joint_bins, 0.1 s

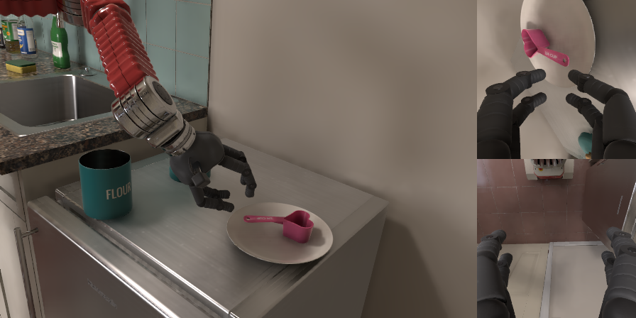R joints 114 5 -89 80 111 -96 -14, 467 64 333, 0 0 -100, 0 100 0, 126, tips 18 -74 147, 18 74 147, -18 74 147, -18 -74 147. L joints 100 62 -123 86 -131 69 -88, 576 609 90, 29 62 -73, -52 -53 -67, 28, tips 19 22 147, 18 -22 147, -18 -22 147, -18 22 146. Torso joints 474. Camera 993 91 457, -57 71 -41, 76 65 7

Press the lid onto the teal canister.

128 128 128 128 128 128 128 255 128 128 128 128 128 128 128 128 128 128 128 128 131 130 129 130 129 131 126 57 128 128 128 128 128 128 128 128 128 128 128 128 128
